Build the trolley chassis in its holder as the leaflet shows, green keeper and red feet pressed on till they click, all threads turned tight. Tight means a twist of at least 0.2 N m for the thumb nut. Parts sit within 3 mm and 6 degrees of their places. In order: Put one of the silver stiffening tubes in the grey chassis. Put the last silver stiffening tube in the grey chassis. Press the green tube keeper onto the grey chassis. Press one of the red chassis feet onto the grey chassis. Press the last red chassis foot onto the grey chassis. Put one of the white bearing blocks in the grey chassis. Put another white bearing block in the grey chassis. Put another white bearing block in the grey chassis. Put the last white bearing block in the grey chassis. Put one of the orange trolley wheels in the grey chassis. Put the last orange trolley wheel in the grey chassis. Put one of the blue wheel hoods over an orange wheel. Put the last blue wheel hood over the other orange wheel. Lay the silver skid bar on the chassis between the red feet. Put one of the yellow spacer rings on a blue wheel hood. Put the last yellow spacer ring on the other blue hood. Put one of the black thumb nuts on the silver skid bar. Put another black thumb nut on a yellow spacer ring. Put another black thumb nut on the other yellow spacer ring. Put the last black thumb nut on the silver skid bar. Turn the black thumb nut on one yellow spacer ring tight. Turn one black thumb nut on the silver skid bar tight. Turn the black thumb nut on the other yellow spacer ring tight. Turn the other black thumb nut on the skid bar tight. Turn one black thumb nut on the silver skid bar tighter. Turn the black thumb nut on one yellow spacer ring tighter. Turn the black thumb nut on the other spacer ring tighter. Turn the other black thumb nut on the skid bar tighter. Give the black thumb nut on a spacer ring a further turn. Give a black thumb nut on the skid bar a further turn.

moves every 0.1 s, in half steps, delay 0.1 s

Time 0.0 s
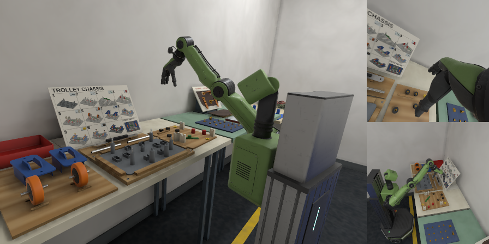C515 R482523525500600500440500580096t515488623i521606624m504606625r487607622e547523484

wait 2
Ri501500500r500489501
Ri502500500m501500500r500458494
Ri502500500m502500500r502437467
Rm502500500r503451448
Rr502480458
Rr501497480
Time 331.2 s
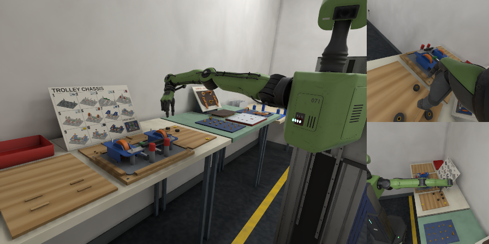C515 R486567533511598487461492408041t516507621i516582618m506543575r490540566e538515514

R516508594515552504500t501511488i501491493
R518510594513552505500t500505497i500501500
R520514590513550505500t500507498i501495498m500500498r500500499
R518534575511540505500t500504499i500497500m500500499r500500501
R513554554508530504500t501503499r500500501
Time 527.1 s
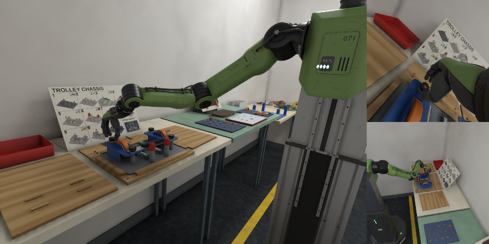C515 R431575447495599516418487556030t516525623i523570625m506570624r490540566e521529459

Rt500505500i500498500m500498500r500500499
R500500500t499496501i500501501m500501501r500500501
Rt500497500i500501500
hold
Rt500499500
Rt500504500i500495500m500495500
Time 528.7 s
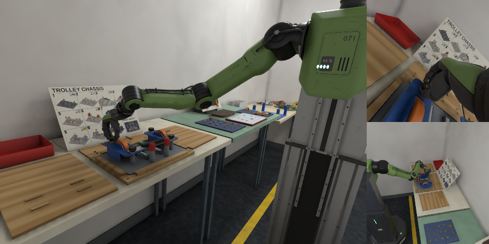C515 R431575447495599516418487556019t515528624i524561625m506561625r490540563e521529459

R500498500496510499500t503531488i497484494m499484493r500500497
R500498500492518500500
R501498502490524501500t504531488r500500497
R501498504490526501500
R503498503490528501500m501484492r500501497
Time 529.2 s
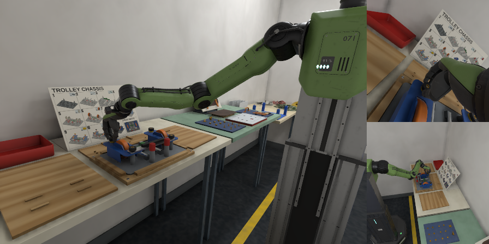C515 R430575447497600508431492572018t513528624i523560625m505561625r490540559e519528455

R503498503488530501500
R503498503488530501500
R502498501490530501500r500501499
R502498501490530501500
R502498501490530501500t507532488i498486495r500501499
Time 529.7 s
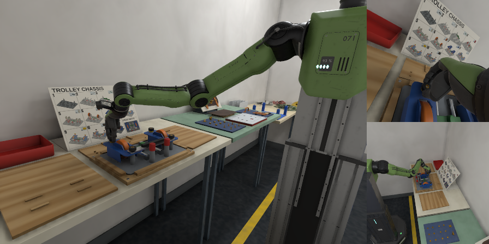C515 R430575447497600500451499587018t512528624i523559625m507562625r490542557e515525450

R504498501489532499500
R504498499489530499500
R502498499491528498500
R502498499491526498500t508533487i498488495r500501500
R504500499494520500500
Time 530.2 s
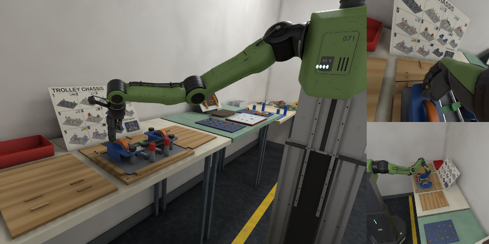C515 R430575448496600492476507597017t513527624i524558625m507561624r490543556e511521445

R503500497496514499500
R501498498496508499500
R501498498
hold
hold
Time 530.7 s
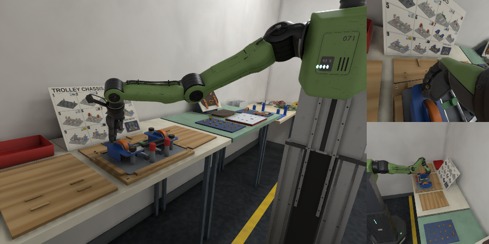C515 R431575448496599490482509598018t513527624i524558625m507562624r490543556e511520444

Rt504518495i498494498m499492497
Rt500501500i500500501m500499500
R501500498500500500500t500499500i500501500m500501500
R501500498t500498500i500502500m500502500
R499500498500498500500t500497499i500503499m500503499
R499500498500496500500t501494500i500509500m500507500r500499502
R499500498506480500500t501497500i499511500m499508501r500498506
R501500496513460501500t502500500i499507500m499504501r500497507
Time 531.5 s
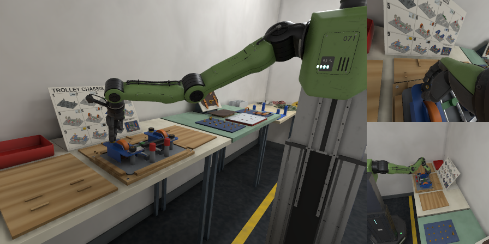C515 R431575447496600491479508597031t513521624i525566625m508568624r490543557e512521445

R501498498519444501500r500498506
R499500496523434500500r500499504
R498500494522436498500
R500500494520444498500t500501500
R500500494518456499500r500500501
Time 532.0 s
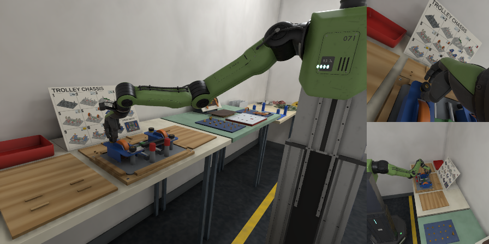C515 R431575447497599510428491569033t515522624i524570625m507570625r490540565e519528456

R501502496512470499500
R499500498506484500500
hold
R500500500500500500500
hold
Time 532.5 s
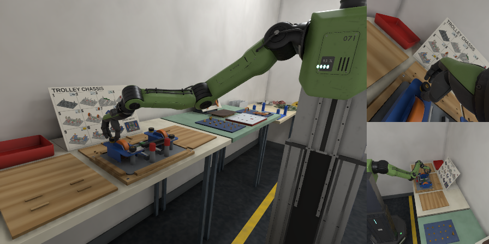C515 R431575447495599516418487556032t515523624i524570625m507570625r490540566e521529459

R499500498
hold
Rt500504500i500498500m500496500
Ri500497500
Rt500504500m500495500
Rt500501500i500497500m500495500
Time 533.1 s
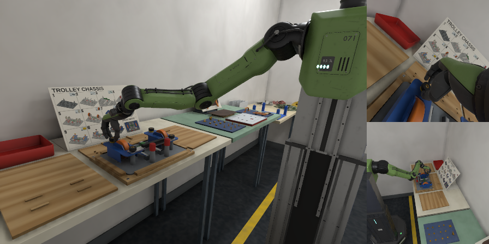C515 R431575447495599516419487557027t515526624i524568625m507567625r490540566e521529459

Rt500499500i500497501m500495500
Ri500497501m500498500
Ri500496500m500501500
Ri500494500
Ri500494500
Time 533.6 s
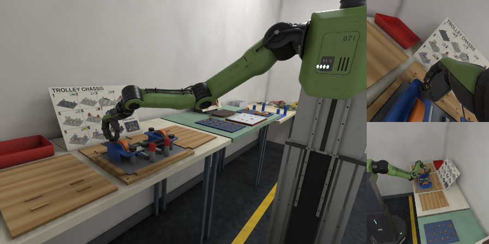C515 R431575447495599516419487557024t515525624i524563625m507564626r490540566e521529459

Ri500497500
Rt501510498i499496498m499495498r500500499
Rt501516496i498493497m499492497r500500497
R502500499500502500500
R501500502496508501500t501517495i499491497m500492497r500500497
R501498502492516500500t502519494i498490496m500491496r500500497
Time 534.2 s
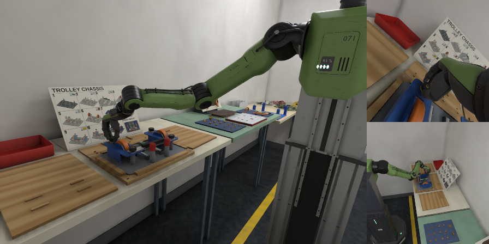C515 R431575447496599515419488558019t515528624i523561625m506563625r490540563e520529458

R501498502490524501500t502521493i498489496m500490496r500500497
R501498502488528501500r500500497
R502498501488530501500t505524492i498489496m499489495r500501497
R502498501490530501500t506527490i498488495m499487494
R502498501489530499500t508530489i497486495m499485494r500501498
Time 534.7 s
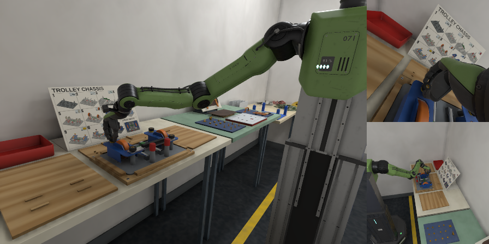C515 R431575447497600505438494578017t511529623i524559625m506563624r490541558e517527453

R502498501490530501500r500501498
R503498503490530501500t510529489
R503498503489530499500i497486494r500501499
R504498501489530499500
R504500501489530499500t511530488r500501500
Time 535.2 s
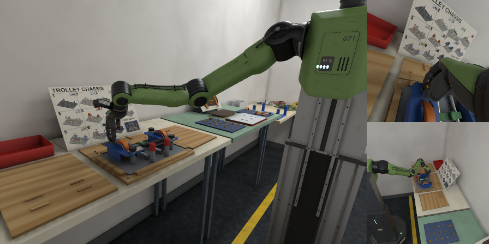C515 R430575447497600497459502591017t510529624i524559625m506562624r490542556e514524448

R504498501491530498500
R504498499491526498500
R504498499494520500500t512531488i497487495
R504498499496516499500
Rt513531487m500487494
